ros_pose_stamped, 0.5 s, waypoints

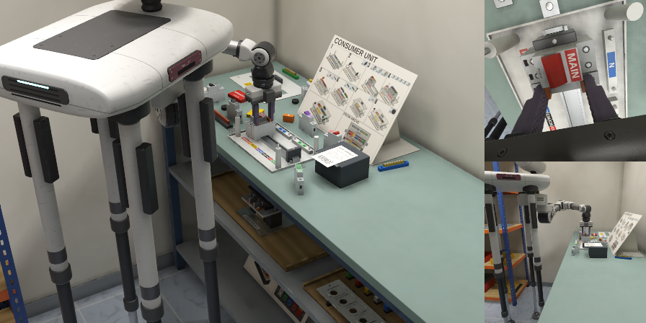R 577 -99 74, 0 0 -100, 86 -51 0, 44. Base. Camera -1208 -1036 1077, 75 43 -50, 48 -87 -3
pose: {position: {x: 0.5769, y: -0.0985, z: 0.0736}, orientation: {x: -0.870, y: -0.493, z: 0.000, w: 0.001}}
gripper: {position: 0.0439}
base: {forward: 0.0000, left: 0.0000, turn_left: 0.000}

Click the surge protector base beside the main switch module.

pose: {position: {x: 0.5769, y: -0.0975, z: 0.0647}, orientation: {x: -0.870, y: -0.493, z: 0.000, w: 0.001}}
gripper: {position: 0.0354}
base: {forward: -0.0001, left: 0.0000, turn_left: 0.000}
